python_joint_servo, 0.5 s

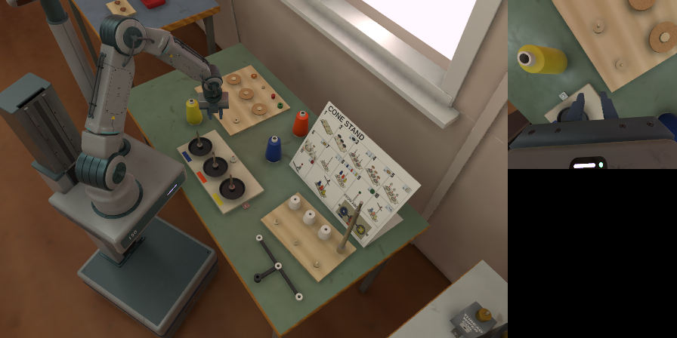R joints -104 37 -28 112 40 35 104, 106 489 108, -8 10 -99, 82 57 -1, 30. Torso joints 496. Base. Camera 787 -326 1236, -30 49 -82, 85 52 0
arm.servo_j([-1.813, 0.652, -0.481, 1.957, 0.699, 0.614, 1.819])
arm.gripper.move(0.030)
torso.move(0.496)
base.move(0.000, 0.000, 0.000)

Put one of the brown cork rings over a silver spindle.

arm.servo_j([-1.759, 0.846, -0.422, 1.584, 0.797, 0.703, 1.869])
arm.gripper.move(0.089)
